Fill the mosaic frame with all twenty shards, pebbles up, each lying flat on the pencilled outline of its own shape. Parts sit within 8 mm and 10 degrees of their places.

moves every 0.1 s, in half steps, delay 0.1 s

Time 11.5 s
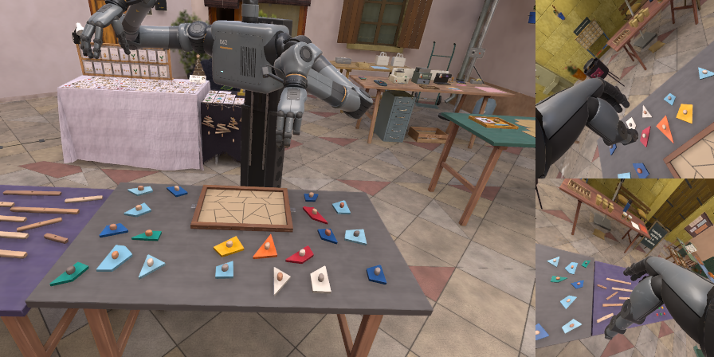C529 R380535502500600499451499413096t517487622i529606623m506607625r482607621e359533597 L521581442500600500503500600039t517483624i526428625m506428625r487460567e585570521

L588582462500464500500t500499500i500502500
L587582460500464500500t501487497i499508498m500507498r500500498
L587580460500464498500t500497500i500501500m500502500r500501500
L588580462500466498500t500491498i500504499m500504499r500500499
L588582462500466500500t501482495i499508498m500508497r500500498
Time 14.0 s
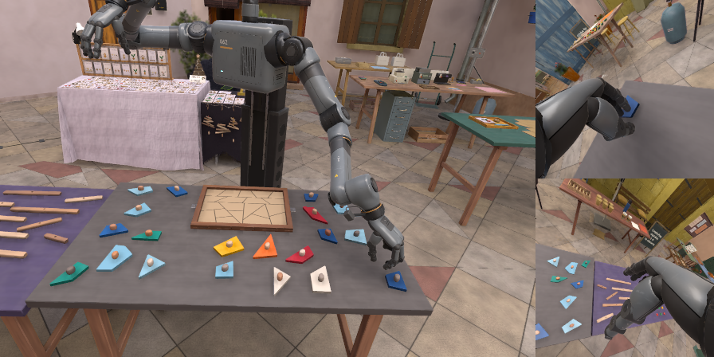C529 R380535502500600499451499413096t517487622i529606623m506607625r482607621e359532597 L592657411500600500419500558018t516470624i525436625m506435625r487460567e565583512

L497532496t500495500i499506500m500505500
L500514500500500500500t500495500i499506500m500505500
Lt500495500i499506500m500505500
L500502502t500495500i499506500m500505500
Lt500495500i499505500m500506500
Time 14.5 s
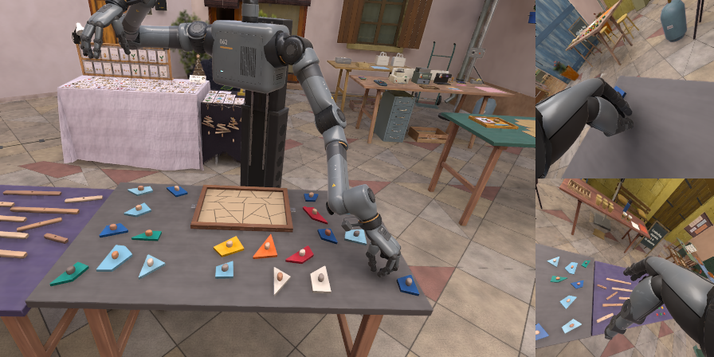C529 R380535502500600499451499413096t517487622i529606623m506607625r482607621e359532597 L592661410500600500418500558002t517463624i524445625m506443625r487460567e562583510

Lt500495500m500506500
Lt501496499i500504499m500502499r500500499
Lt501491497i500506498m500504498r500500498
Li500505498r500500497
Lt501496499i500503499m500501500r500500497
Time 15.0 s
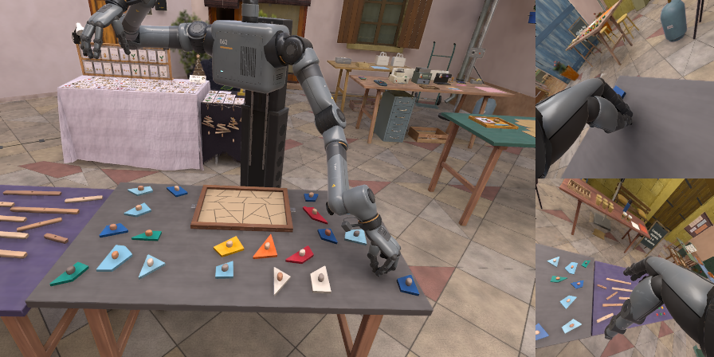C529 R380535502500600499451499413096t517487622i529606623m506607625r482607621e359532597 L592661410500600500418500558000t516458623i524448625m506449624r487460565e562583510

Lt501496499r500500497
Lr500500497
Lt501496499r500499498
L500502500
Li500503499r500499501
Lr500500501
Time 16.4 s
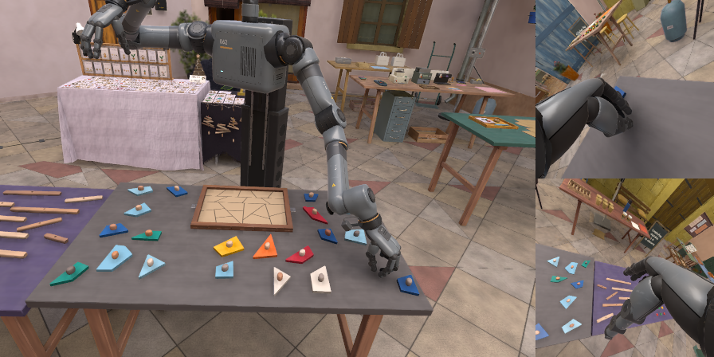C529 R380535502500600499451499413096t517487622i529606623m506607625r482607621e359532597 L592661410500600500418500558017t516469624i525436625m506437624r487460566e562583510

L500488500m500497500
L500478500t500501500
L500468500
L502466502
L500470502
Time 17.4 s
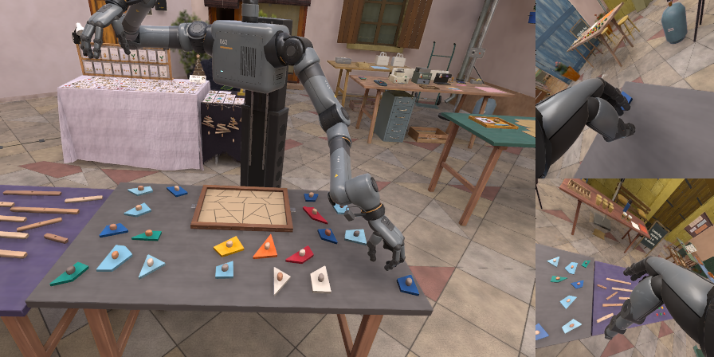C529 R380535502500600499451499413096t517487622i529606623m506607625r482607621e359532597 L592652411500600500418500558027t516474624i525431625m506432625r487460567e566583513

L482436504e526492517
L459416510e527494521
L435410513e519498518
L425416514
L427426512
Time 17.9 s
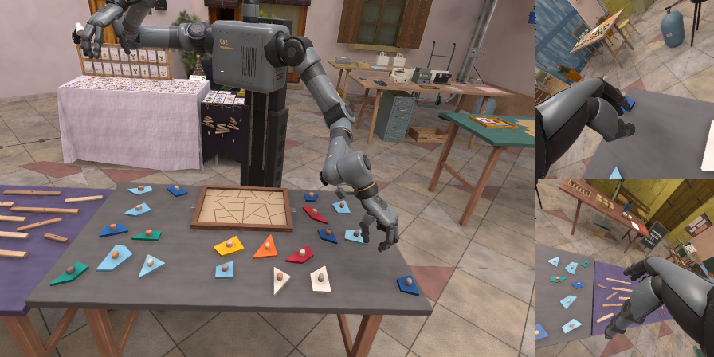C529 R380535502500600499451499413096t517487622i529606623m506607625r482607621e359533597 L580632413500600499418500558027t516474624i525431625m506432625r487460567e571582517

L443446510
L461460507
L480480505
hold
hold
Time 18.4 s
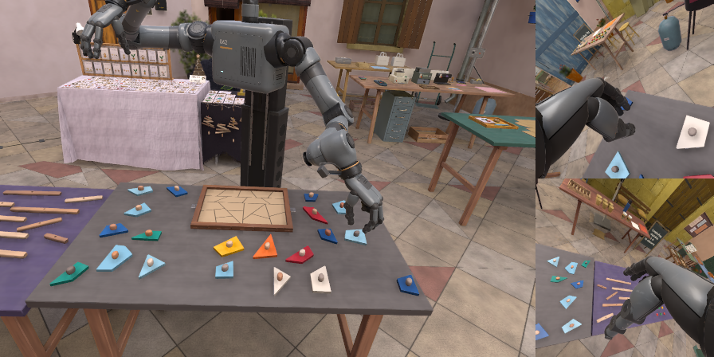C529 R380535502500600499451499413096t517487622i529606623m506607625r482607621e359533597 L571624414500600500418500558027t516474624i525431625m506432625r487460567e571582517

hold
L521512493
L546524486
L568538481
L581548475
L589552474
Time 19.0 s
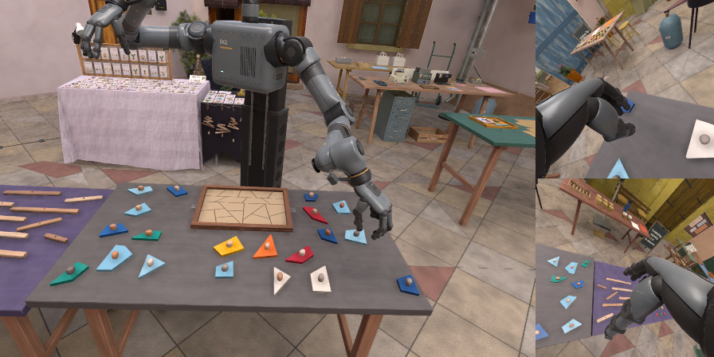C529 R380535502500600499451499413096t517487622i529606623m506607625r482607621e359533597 L582630411500600501418500558027t516474624i525431625m506432625r487460567e571581515

L593552471
L591552471
L587552474498502500500
L576552478
L558550482e457466435
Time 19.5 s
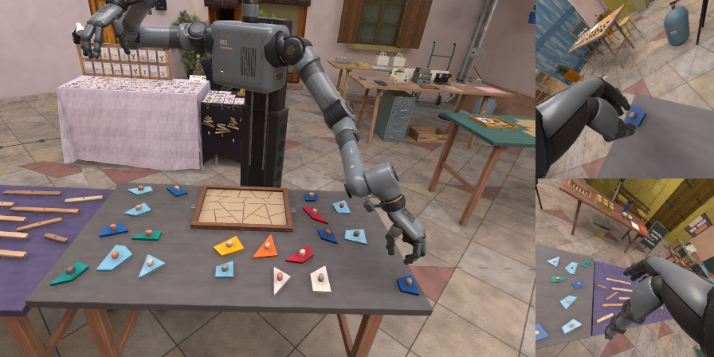C529 R380535502500600499451499413096t517487622i529606623m506607625r482607621e359533597 L605644404499600501419499558027t516474624i525431625m506432625r487460567e566575503

L533540489e458470445
L510530497500500500500e464478459
L500526500e463480463
L508508499498500498500e472486474
Le488494489
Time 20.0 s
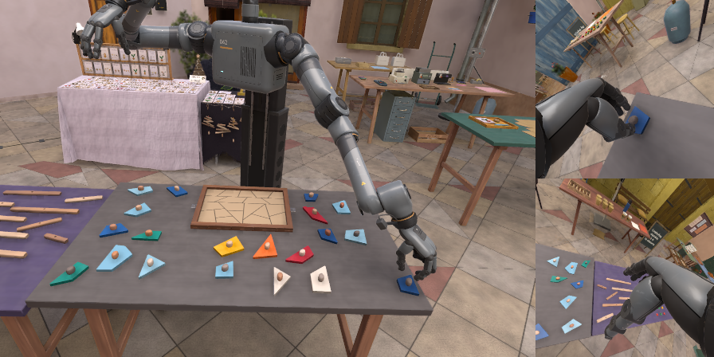C529 R380535502500600499451499413096t517487622i529606623m506607625r482607621e359533597 L611653402499600501419499559027t516474624i525431625m506432625r487460567e556569492

hold
hold
L500500498500516500500e536506523
L500498498500534500500
L504498501500538498500
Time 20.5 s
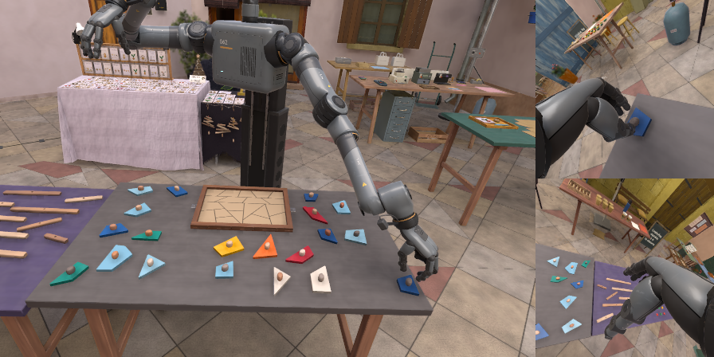C529 R380535502500600499451500413096t517487622i529606623m506607625r482607621e359533597 L612653402500600500424500565027t516475624i525431625m506432625r487460567e562570496

L504498499500532500500
L500500498500518500500
hold
hold
hold
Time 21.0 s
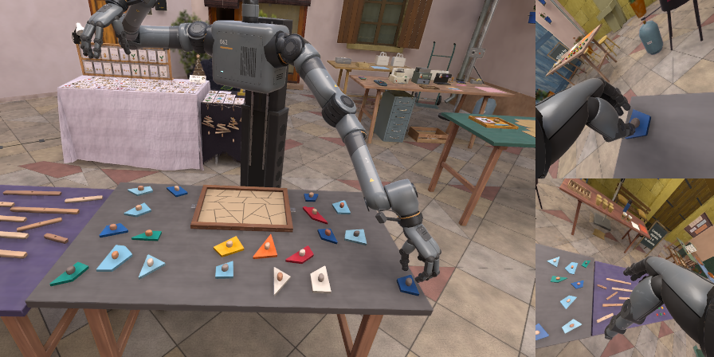C529 R380535502500600499451499413096t517487622i529606623m506607625r482607621e359533597 L612653402500600500437500578027t516474624i525431625m506432625r487460567e565570497

L500500502500516500500
L500500502500532500500
L502498500500534500500
L500498500500528500500
L498500500500518500500
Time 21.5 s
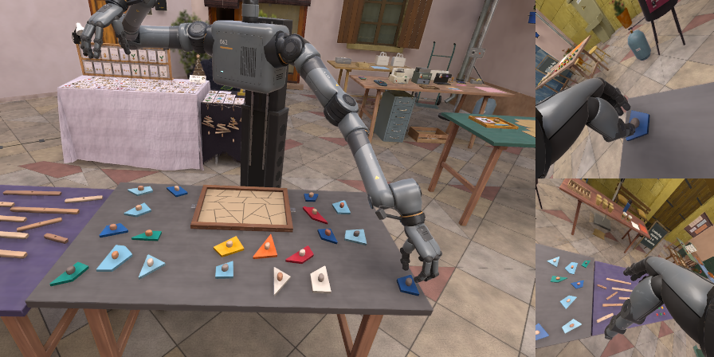C529 R380535502500600499451499413096t517487622i529606623m506607625r482607621e359533597 L612653402500600500454500589027t516474624i525431625m506432625r487460567e566568498

hold
hold
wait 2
Rr500499500
Rr502480501
Rr504449488
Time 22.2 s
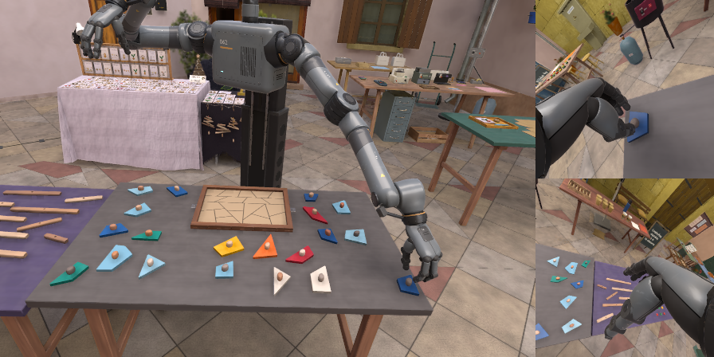C529 R380535502500600499451499413096t517487622i529606623m506607625r483601622e359533597 L612653402500600500459500591027t516474624i525431625m506432625r487460567e566568497

Rr505439458
Rr503460449
Rr500486462
hold
Rr500500495
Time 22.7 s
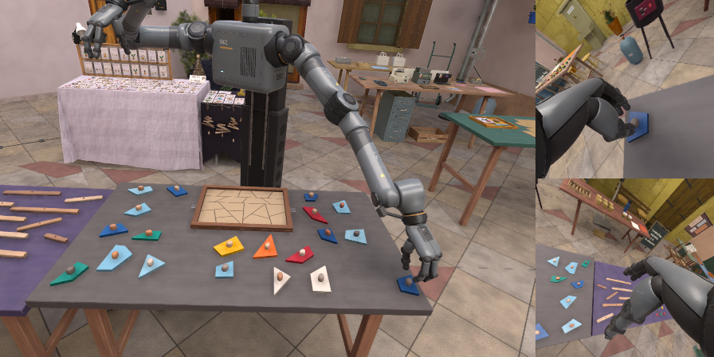C529 R380535502500600499451499413096t517487622i529606623m506607625r487540568e359533597 L612653402500600500459500591027t516474624i525431625m506432625r487460567e566568497

L500498500
Rr500500499 L500482500
L502464500
L502456502e543494532
L500464502e530496524
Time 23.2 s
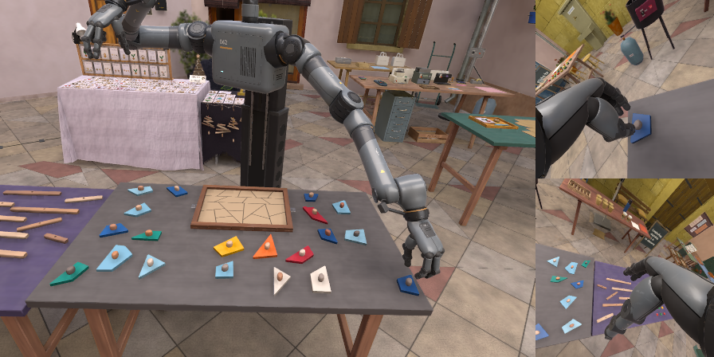C529 R380535502500600499451499413096t517487622i529606623m506607625r487540567e359533597 L612647402500600500459500591027t516474624i525431625m506432625r487460567e573567503

L498480500
hold
hold
hold
B501500500
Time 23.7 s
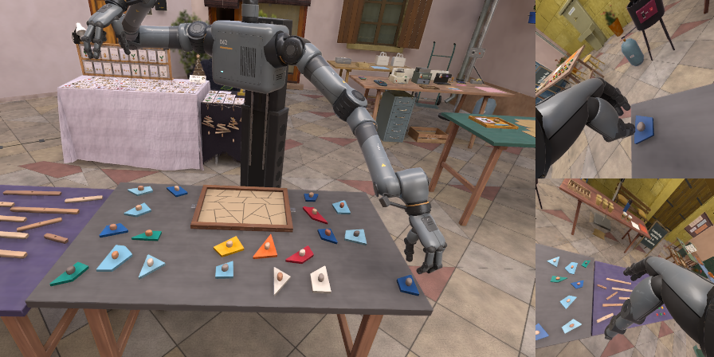C529 R380535502500600499451499413096t517487622i529606623m506607625r487540567e359533597 L612645402500600500459500591027t516474624i525431625m506432625r487460567e575566504

B509500500
B524500500
L497502496 B540500500
B548500500
B547500499
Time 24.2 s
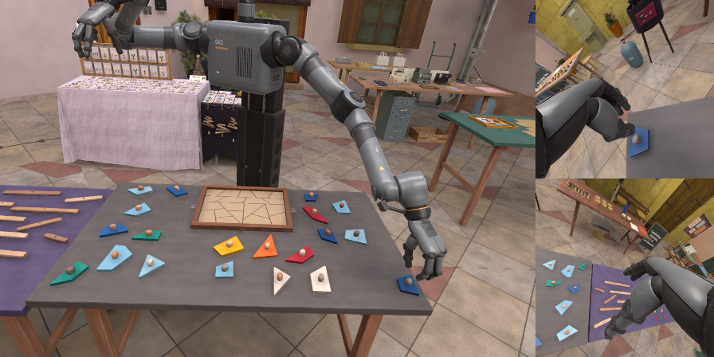C529 R372535487500600499451499413096t517487622i529606623m506607625r487540567e352533584 L603645386500600500459500591027t516474624i525431625m506432625r487460567e568566492

B537500499
B521500500
hold
hold
hold
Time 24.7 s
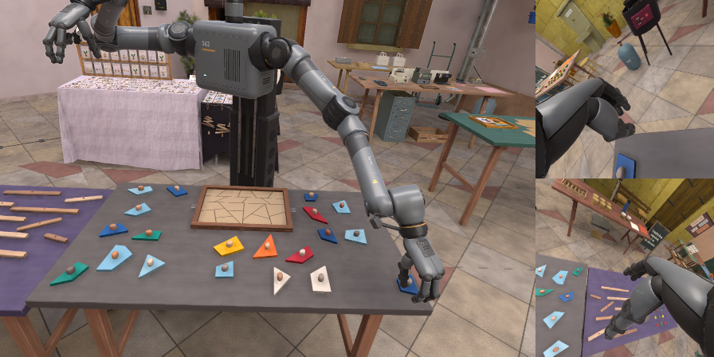C529 R368535481500600499451499413096t517487622i529606623m506607625r487540567e346533575 L600644380500600500459500591027t516474624i525431625m506432625r487460567e563566483

hold
hold
hold
hold
hold
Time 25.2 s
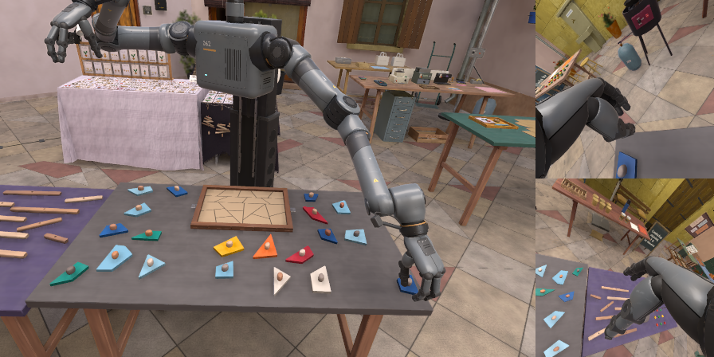C529 R368535480500600499451500413096t517487622i529606623m506607625r487540567e347533575 L600645380500600500459500591027t516474624i525431625m506432625r487460567e563566483

hold
hold
L511504519500486500500
L524508545502472500500
L540512569502458502500
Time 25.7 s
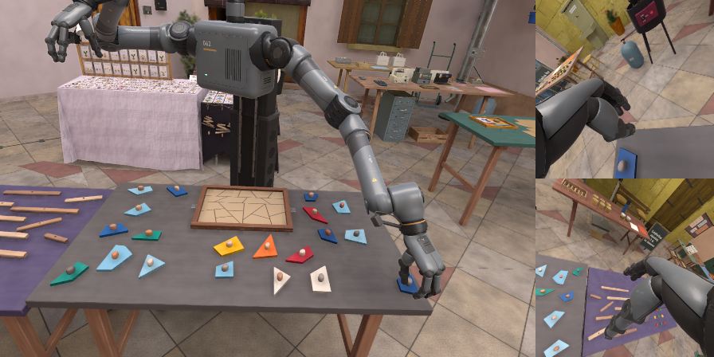C529 R368535480500600499451500413096t517487622i529606623m506607625r487540567e347533575 L603646386500600501447499585027t516474624i525431625m506432625r487460567e567567487

L545512581500448500500
L543518577498450500500
L535524562500458500500
L521532537500474500500
L508532515500488500500
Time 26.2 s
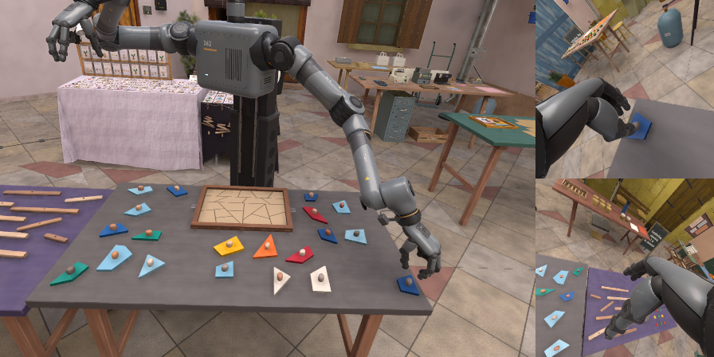C529 R368535481500600499451499413096t517487622i529606623m506607625r487540567e347533575 L612651402500600500421500561027t516474624i525431625m506432625r487460567e572571499

L501522506
hold
L500500500
hold
L500504500500498500500t500496500i500504500m500503500
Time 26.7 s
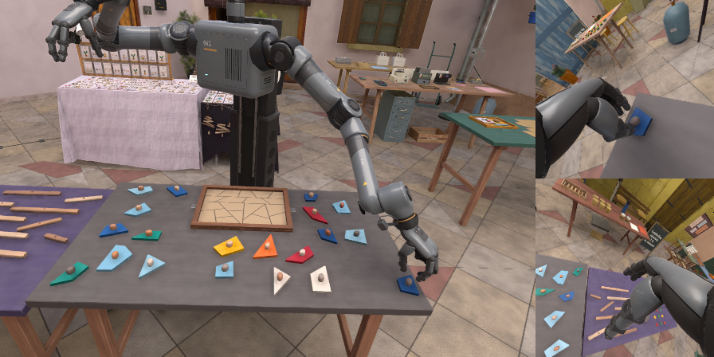C529 R368535481500600499451499413096t517487622i529606623m506607625r487540567e347533575 L612653402500600500420499560027t516474624i525431625m506432625r487460567e570572499

L502520498t500493500i499506500m500505500
L501538496500496500500i499506500m500505500
L502536498t500494500i499506500m500505500
L500526498t500495500i499506500m500505500
L500514500t500494500i499507500m500505500
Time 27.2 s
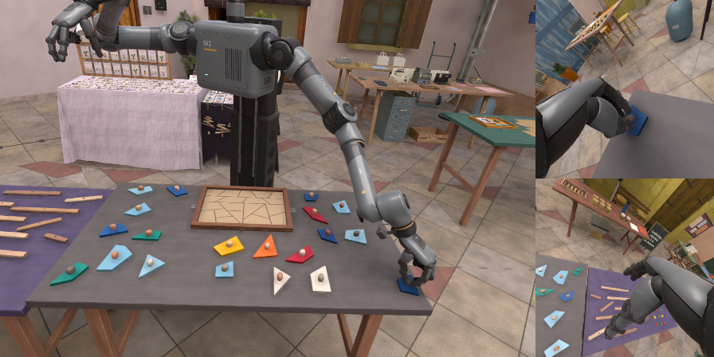C529 R368535480500600499451499413096t517487622i529606623m506607625r487540567e347533575 L612660402499600500419499558011t516467624i525439625m506439625r487460567e565575494

Lt501500499i500501499m500505500
Lt501492498i500505498m500502499r500500499
L500506502t502486495i499507497m500504497r500500497
Lt502480494i499509497m500505497
Li499509497m500506497r500500497
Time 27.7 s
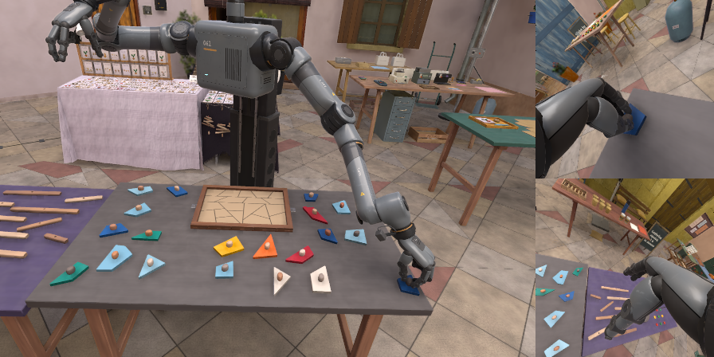C529 R368535481500600499451499413096t517487622i529606623m506607625r487540567e347533575 L612661402500600500419500558009t516466624i525441625m506441624r487460564e564576494

Lt502483494r500500497
Li499510497r500500497
Lr500500497
hold
L500498500r500499497
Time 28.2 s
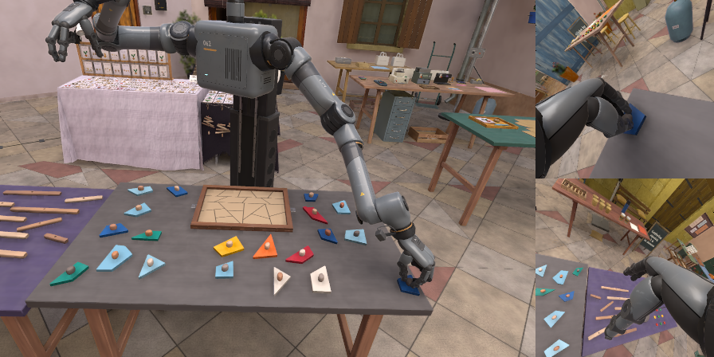C529 R368535481500600499451499413096t517487622i529606623m506607625r487540567e347533575 L612661402500600500419500558008t516466624i525441625m506441624r487460560e564576494

L500474500
L496446503
L477426521500508500500r500499498e563464564
L450426545500518500500e573456589
L424452567500526500500e562462600
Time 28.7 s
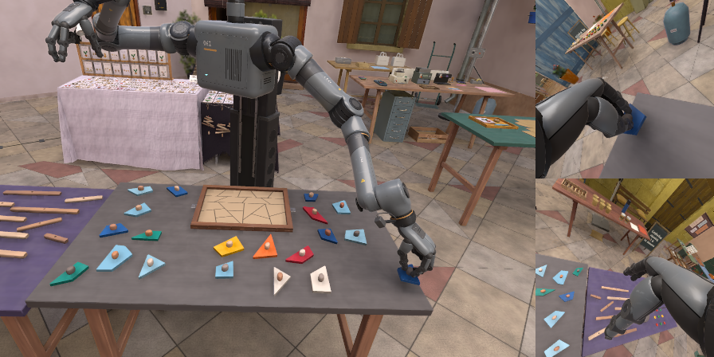C529 R368535480500600499451500413096t517487622i529606623m506607625r487540567e347533575 L607648406500600500422500563008t516465624i525441625m506441624r487458557e576569507

L410482579500530500500e544472599
L403500584500532500500e529478593
L402502582500534502500
L406502583502534502500
L407502585502532502500
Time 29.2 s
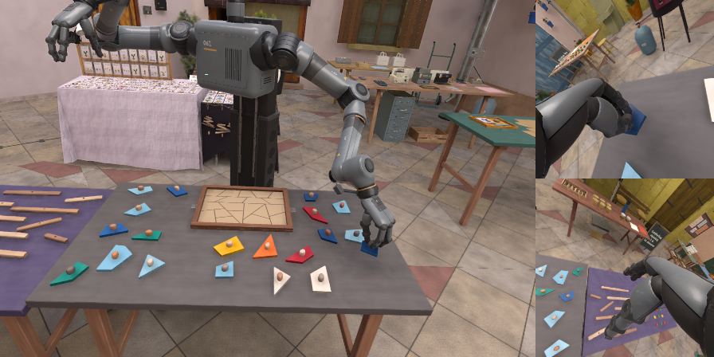C529 R368535480500600499451499413096t517487622i529606623m506607625r487540567e347533575 L583645428501600500444500583008t516465624i525441625m506441624r487458556e584563531

L405502584500532502500e505480568
L405502586500534502500e504478562
L405502586500534502500e500480559
L406502583500532502500e495484555
L405500584500532502500e493484551
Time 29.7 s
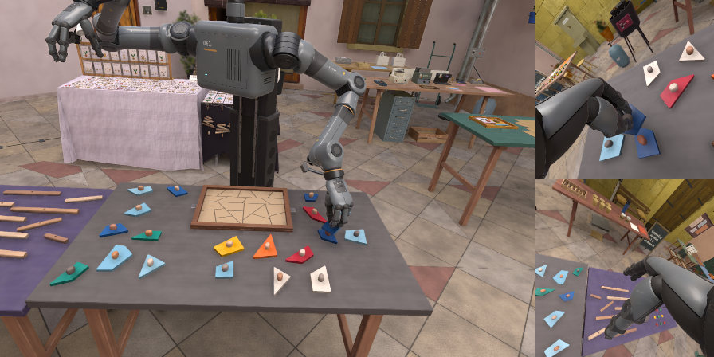C529 R368535481500600499451499413096t517487622i529606623m506607625r487540567e347533575 L555645452500600500473500596008t516465624i525441625m506441624r487458556e584559547

L405502586502534500500e492486547
L406502583500534500500e492488542
L406502583500532502500
L408500583502532502500
L408500583502532500500
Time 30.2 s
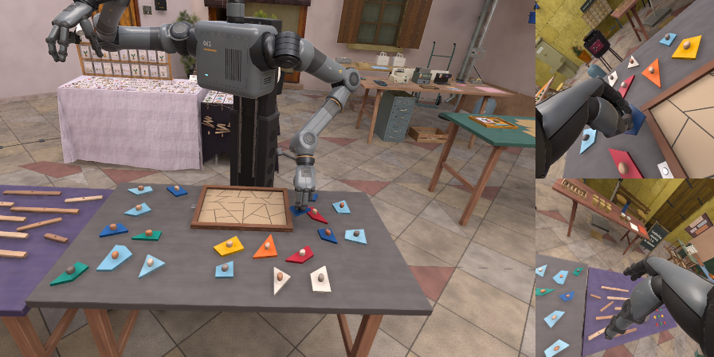C529 R368535481500600499451499413096t517487622i529606623m506607625r487540567e347533575 L532645472501600500500500600008t516465624i525441625m506441624r487458556e581556559

L406502583500532500500e489496526
L406502582500532502500
L406502583502534502500
L410502581502532502500
L408502581500532502500e489512508
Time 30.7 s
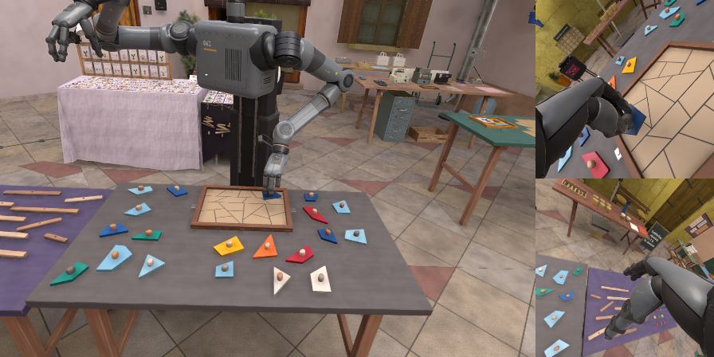C529 R368535481500600499451499413096t517487622i529606623m506607625r487540567e347533575 L507646494501600500530500595008t516465624i525441625m506441624r487458556e577557566

L410502579500532502500e505518475
L426514567502526500500e515526447
L448528548502520500500e506534453
L473534526e497528476
L491532509
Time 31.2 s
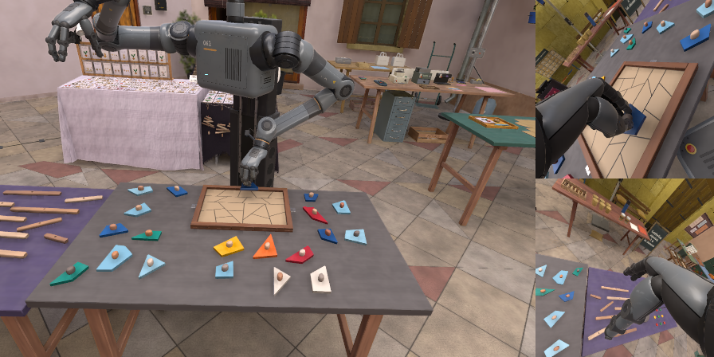C529 R368535480500600499451499413096t517487622i529606623m506607625r487540567e347533575 L490650509501600500549500587008t516465624i525441625m506441624r487458556e577564559

L498520502
hold
hold
hold
L499504504500500502500
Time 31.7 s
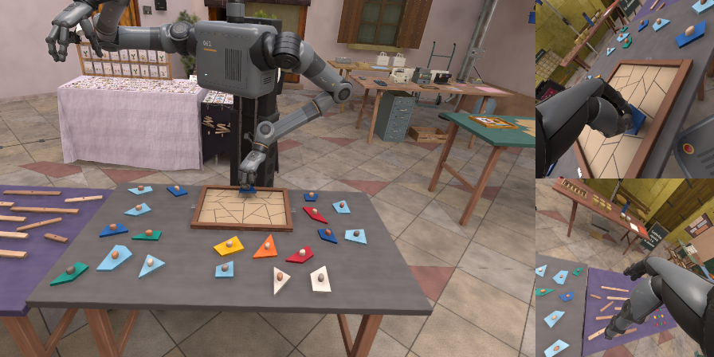C529 R368535481500600499451499413096t517487622i529606623m506607625r487540567e347533575 L489653510500600500549500587008t516465624i525441625m506441624r487458556e577565559

L497510506
L499518506
L500522502
L500518502
L499514506
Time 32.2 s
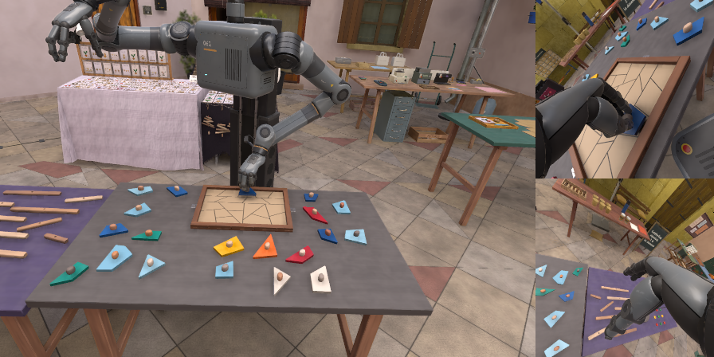C529 R368535481500600499451499413096t517487622i529606623m506607625r487540567e347533575 L489657511500600500549500587008t516465624i525441625m506441624r487458556e575567560

L499510506500498500500
L501506504
L500502502
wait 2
Lt501492498i500505499m500503499
Lt501500500i500501500m500501500
Lt500501500i500499500m500499500
L500500502t500501500i500499500m500498500
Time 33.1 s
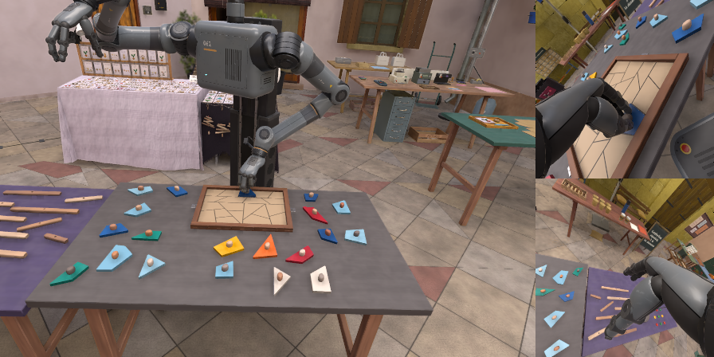C529 R368535481500600499451499413096t517487622i529606623m506607625r487540567e347533575 L489658512500600500548500588012t516467624i525439626m506438625r487458556e574567561

Lt500502500i500498500m500498500
L500494500t500503500i500497500m500498500
L499468496500498500500t500508500i501491499m500492500r500501504
L498442486500494500500i501493499r500502506
L495442448500478500500t501504500i500496499m500496500r500502506e494508499
L489458409500462498500r500500506e469546496
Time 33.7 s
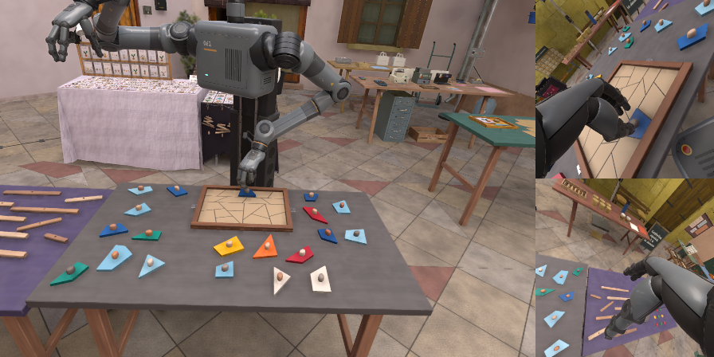C529 R368535481500600499451499413096t517487622i529606623m506607625r487540567e347533575 L489649507500600500541500591028t516475624i526431625m506431625r487460562e575566561

L486478385500452498500m500501500e442578492
L487494377500448500500e423594484
L487502375500446500500r500500501e411596472
L487502377498446500500e402590459
L487502375498448498500r500500501e394582446
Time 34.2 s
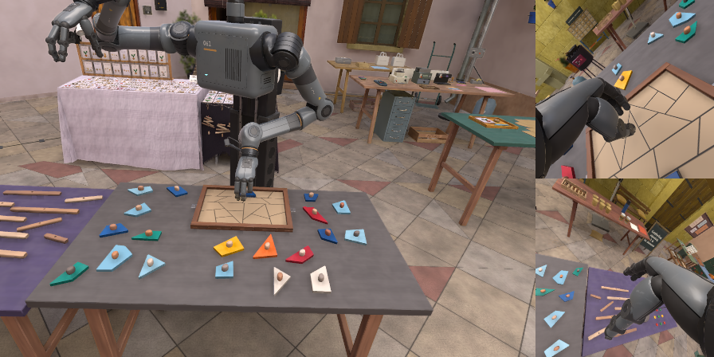C529 R368535481500600499451499413096t517487622i529606623m506607625r487540567e347533575 L485647475500600500495500600027t517475624i526431624m506431625r487460566e555589555

L487504375500448498500e395574428
L485502375500446500500e415558397
L485504379498448500500e436540375
L488506385498452500500e441524381
L491512404500460500500e453510395
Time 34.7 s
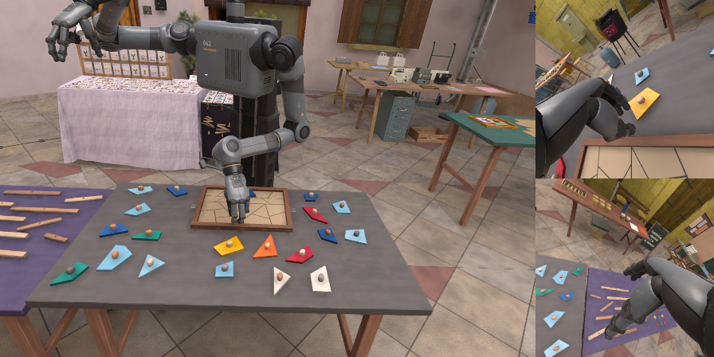C529 R368535480500600499451499413096t517487622i529606623m506607625r487540567e347533575 L482649442500600500450499587027t517475624i526431624m506431625r487459567e533602528

L494522438500474500500e470500431
L500530470498488498500e485498468
L501522490i500501500
hold
hold
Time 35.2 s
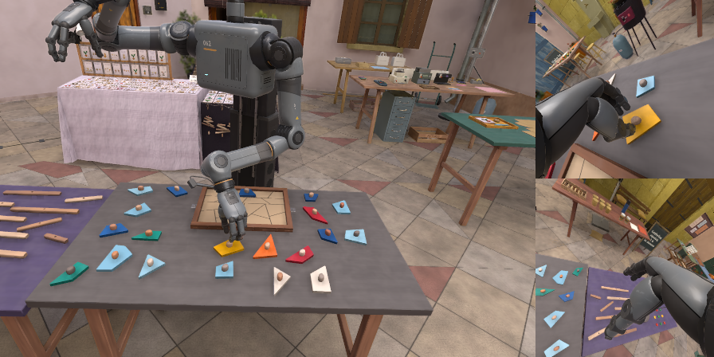C529 R368535481500600499451499413096t517487622i529606623m506607625r487540567e347533575 L481654434500600500440500580027t517475624i525432624m506431625r487459567e528602518

L502500502500500500500
L500504500t500496500i500502500m500503500
L498520498t500494500i500504500m500505500
L497534496t500494500i500504500m500505500
L497534496t500495500i500504500m500506500
L498524498t500495500i500504500m500506500
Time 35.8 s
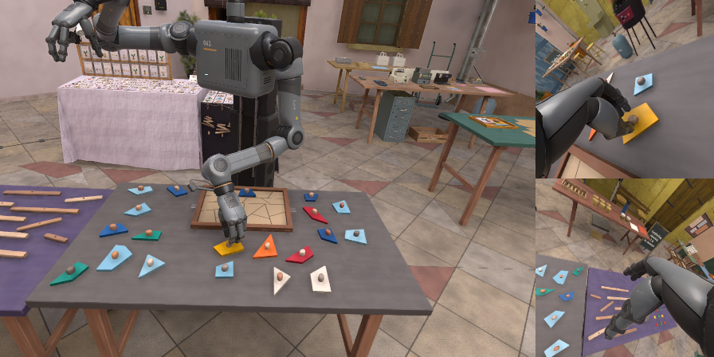C529 R368535481500600499451499413096t517487622i529606623m506607625r487540567e347533575 L481659433500600500440500580016t517469624i525436624m506436625r487459567e527603518

L500514500t500495500i500504500m500506500
L500506500i500505500m500506500
Lt500496499i500501500m500502499
Lt501490496i500503498m500503497r500500498
Lt502484494i500506497m500506496r500500497
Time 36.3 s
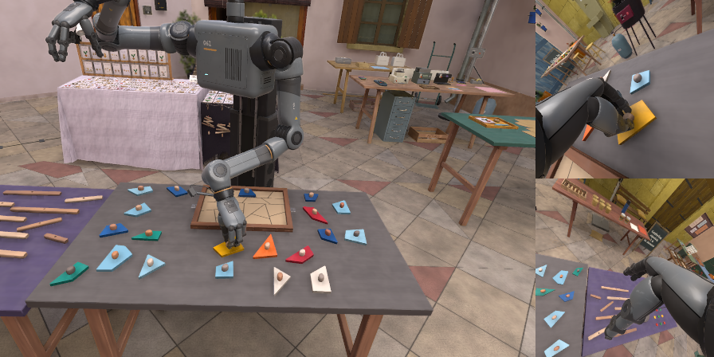C529 R368535481500600499451499413096t517487622i529606623m506607625r487540567e347533575 L480661433500600500440500580009t517466624i525439625m506442625r487459566e527603518

Lt502483494i499507498r500500497
Lt502485495r500500497
Li499508498r500500497
Lr500500497
Lr500500497
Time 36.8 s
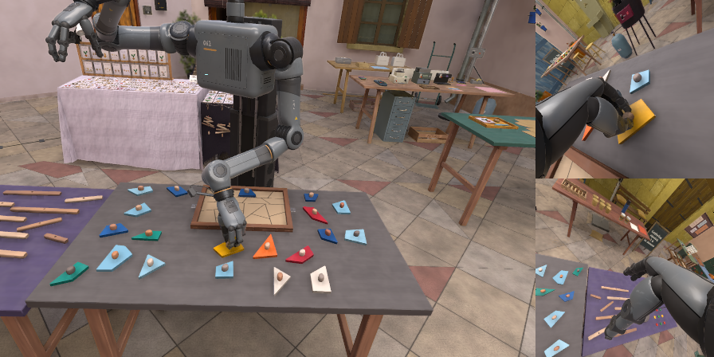C529 R368535481500600499451499413096t517487622i529606623m506607625r487540567e347533575 L480661433500600500440500580008t517464623i525439625m506442624r487459562e527603518

L500498500
L500474502r500499497
L498446502500504500500
L490428514500522500500
L481428527500542500500r500499499e548494510
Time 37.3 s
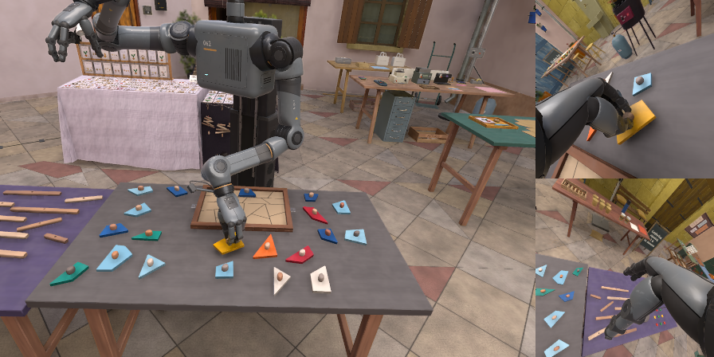C529 R368535480500600499451499413096t517487622i529606623m506607625r487540567e347533575 L480654433500600500442500581007t517464623i525438625m506442624r487458558e529602519

L475452538500560500500e566488511
L472482544500570500500e572482512
L472498546500574500500e572476508
L470500547500576500500e572470498
L468502547500576500500e569466488
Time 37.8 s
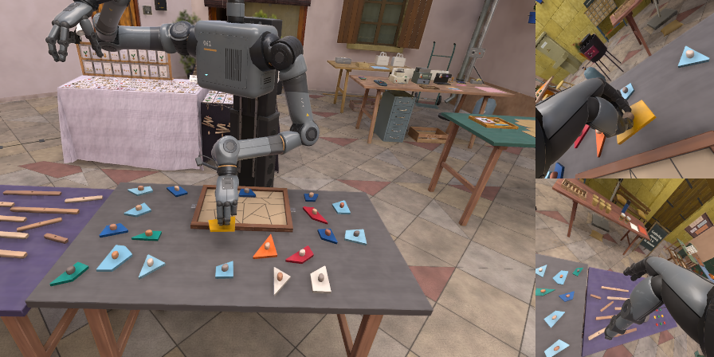C529 R368535481500600499451499413096t517487622i529606623m506607625r487540567e347533575 L473645444500600500497500600007t517464623i525438625m506442624r486458557e548597521

L470502547500574500500e563464477
L470500547502576500500
L470500547502576500500
L470500545500576502500
L470502545500576502500
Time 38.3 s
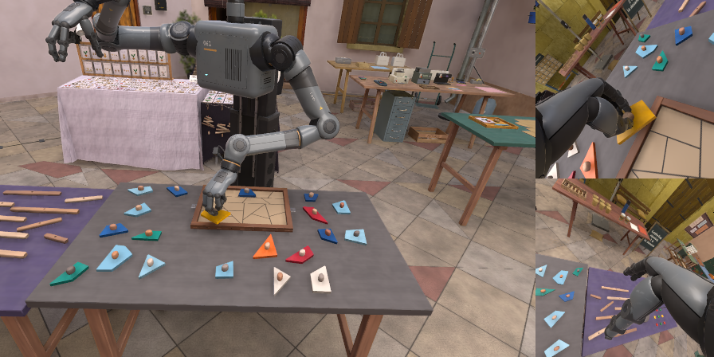C529 R368535481500600499451499413096t517487622i529606623m506607625r487540567e347533575 L465646457501600500562500578007t517464623i525438625m506442624r486458557e562587512

L470500545502574500500
L471502542502572500500
L475512536502564502500
L481524527502550502500
L490530516500530500500
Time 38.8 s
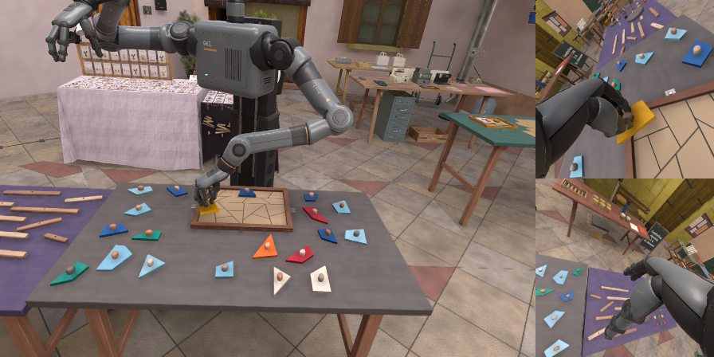C529 R368535481500600499451499413096t517487622i529606623m506607625r487540567e347533575 L457648468500600500597500526007t517464623i525438625m506442624r486458557e564576493

L497530505
L498520500500502500500t501486495i499509497
hold
hold
hold
